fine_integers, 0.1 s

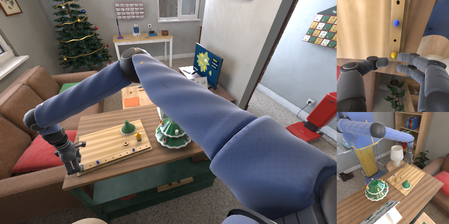R 694 268 57, 0 0 -100, -100 -3 0, 19, tips 0 -21 159, 15 20 160, -15 20 160. Camera 136 -33 785, 70 -29 -65, -38 -92 0
69370,26797,5745,22516,-21820,11,1896,0,-2141,15868,1517,1994,16007,-1517,2015,15970

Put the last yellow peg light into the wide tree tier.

69482,26374,3650,22533,-21822,1,1875,0,-2143,15901,1517,1978,15998,-1517,2004,15978
